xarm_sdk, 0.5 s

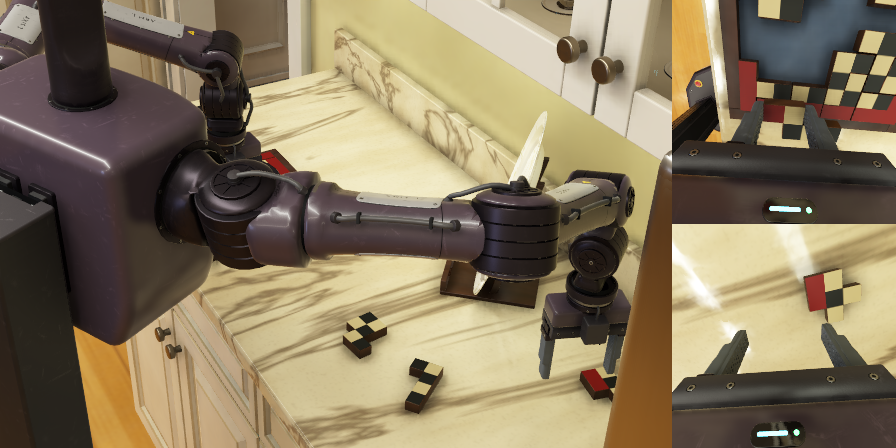R 461 -507 78, -1 1 -100, 67 -74 -1, 85. L 505 180 80, 0 0 -100, 90 -43 0, 46. Base. Camera -689 -891 1096, 68 48 -55, 58 -82 0
right.set_servo_cartesian([461.2, -507.2, 77.8, -179.5, -0.1, 42.4])
right.set_gripper_position(658)
left.set_servo_cartesian([505.4, 179.9, 79.6, -180.0, 0.1, 64.6])
left.set_gripper_position(356)
base.move(0.0, 0.0, 0.0)

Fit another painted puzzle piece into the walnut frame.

right.set_servo_cartesian([528.1, -543.1, 56.2, -179.9, 0.1, 50.8])
left.set_servo_cartesian([499.0, 249.8, 61.5, -180.0, 0.2, 63.6])
left.set_gripper_position(278)
base.move(-0.1, 0.0, 0.0)
